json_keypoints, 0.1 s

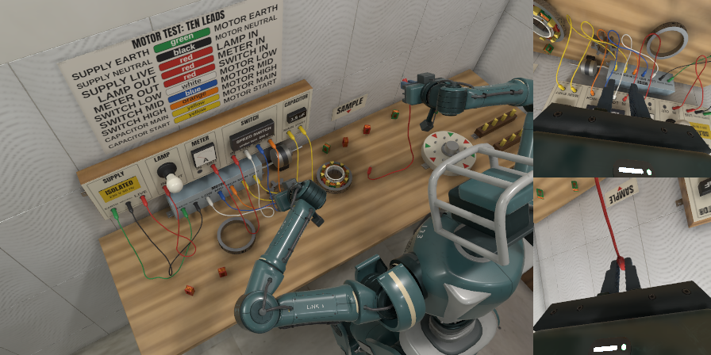R 474 -152 450, 81 -23 -54, 26 97 -1, 11. L 434 272 248, 58 0 -82, 1 100 1, 26. Base. Camera -107 622 1288, 49 -27 -83, -49 -87 -1
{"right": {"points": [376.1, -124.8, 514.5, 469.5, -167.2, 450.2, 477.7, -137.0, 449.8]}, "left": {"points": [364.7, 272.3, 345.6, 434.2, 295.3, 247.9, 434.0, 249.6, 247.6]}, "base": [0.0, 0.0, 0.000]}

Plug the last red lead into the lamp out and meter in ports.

{"right": {"points": [355.7, -111.9, 475.2, 445.3, -147.2, 402.9, 450.5, -127.9, 402.7]}, "left": {"points": [364.7, 272.2, 345.2, 434.2, 295.2, 247.4, 434.0, 249.6, 247.1]}, "base": [0.0, 0.2, 0.000]}
